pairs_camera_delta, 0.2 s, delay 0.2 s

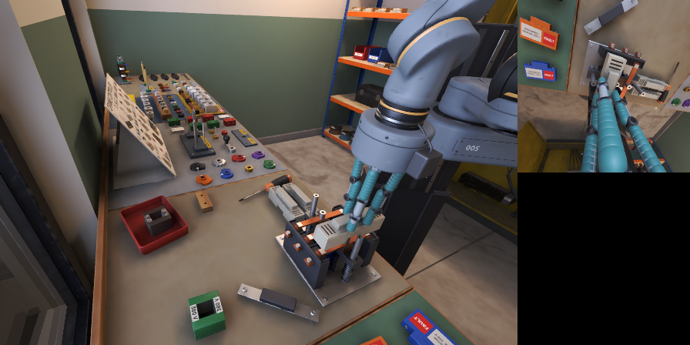R 185 84 482, -7 80 59, -99 -11 3, 30. Base. Camera 1345, 4 -84 -54

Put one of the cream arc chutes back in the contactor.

position x=-1 y=+23 z=+14 rotation rx=+0.0 ry=-0.1 rz=+0.1 grip=-16 | base forward=+0 left=+0 turn_left=+0.0
